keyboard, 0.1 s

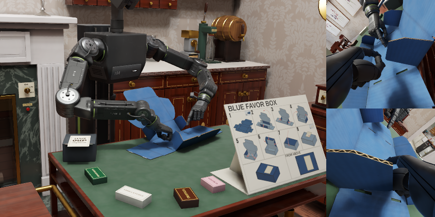R 28 553 1489, 10 99 5, 88 -11 47, 0, tips 28 65 79, 25 93 102, 5 34 53, -9 31 49, -19 32 46. L 168 508 1658, -9 98 -17, 43 19 88, 0, tips 28 -65 80, 24 -94 102, 5 -33 54, -8 -32 50, -19 -31 45. Base. Camera 556, 1 26 97, 100 -4 0

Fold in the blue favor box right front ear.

L> d21 r4 w9 q2
